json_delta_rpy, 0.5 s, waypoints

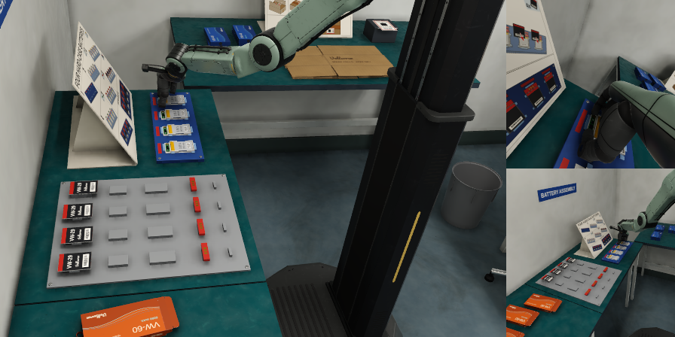R 514 -546 6, 16 -3 -99, -4 -100 2, 20, tips 22 28 129, 23 83 131, 8 52 83, -13 50 73. Base. Camera 628 1054 911, -23 -77 -59, -97 21 9

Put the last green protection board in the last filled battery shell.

{"arm": {"position": {"x": 0.0, "y": 0.1, "z": -0.6}, "grip": 0.20, "thumb": {"thumb_x": 0.0, "thumb_y": -1.5, "thumb_z": 0.1}, "index": {"index_x": 0.0, "index_y": 2.4, "index_z": 0.2}, "middle": {"middle_x": 0.0, "middle_y": 0.0, "middle_z": -0.1}, "ring": {"ring_x": 0.0, "ring_y": -0.2, "ring_z": 0.6}}}
